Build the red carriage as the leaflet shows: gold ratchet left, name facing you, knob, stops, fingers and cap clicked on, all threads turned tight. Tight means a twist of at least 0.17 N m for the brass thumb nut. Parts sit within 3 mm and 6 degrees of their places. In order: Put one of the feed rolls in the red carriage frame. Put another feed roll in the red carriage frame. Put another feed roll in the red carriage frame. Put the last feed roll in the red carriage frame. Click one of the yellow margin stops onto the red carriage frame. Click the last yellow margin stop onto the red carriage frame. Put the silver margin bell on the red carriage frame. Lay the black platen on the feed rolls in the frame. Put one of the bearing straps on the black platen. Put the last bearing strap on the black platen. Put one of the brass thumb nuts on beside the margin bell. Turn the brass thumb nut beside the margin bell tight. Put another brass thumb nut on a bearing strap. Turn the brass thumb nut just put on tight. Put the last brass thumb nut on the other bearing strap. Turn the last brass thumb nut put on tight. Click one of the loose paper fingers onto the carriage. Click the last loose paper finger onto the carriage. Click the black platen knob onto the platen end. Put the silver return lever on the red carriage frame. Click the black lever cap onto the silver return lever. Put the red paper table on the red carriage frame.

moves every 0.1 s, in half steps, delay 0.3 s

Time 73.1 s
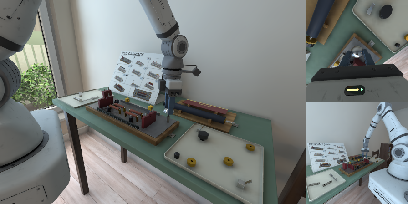C522 R520560379499600500515500401040e466433346

R500518497
R500518500
R500520500
R500520500
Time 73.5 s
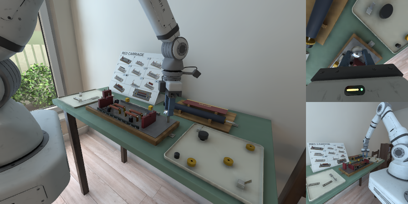C522 R520562379499600500515500401040e467434346

R500520500
R500516500
R500510500
hold
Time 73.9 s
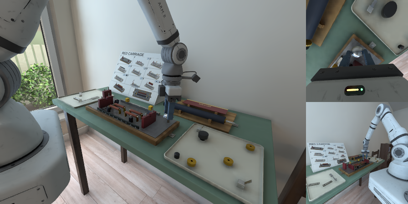C522 R520567379499600500515500401040e470435348

R500502500
hold
hold
R500502500500500500512
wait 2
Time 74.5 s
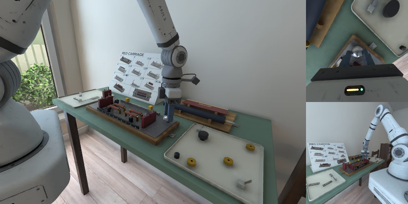C522 R520568379499600500515500401040e471436348

hold
hold
hold
hold
hold
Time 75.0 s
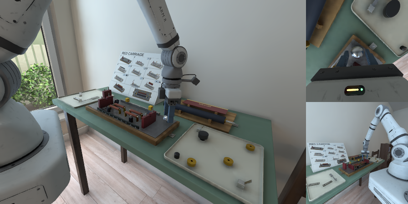C522 R520568379499600500515500401052e471436348

R500484500
R505470504500504500500
R521466516500516500500
R542474530500530500495
R564486544500544500500
R577492554500552500492
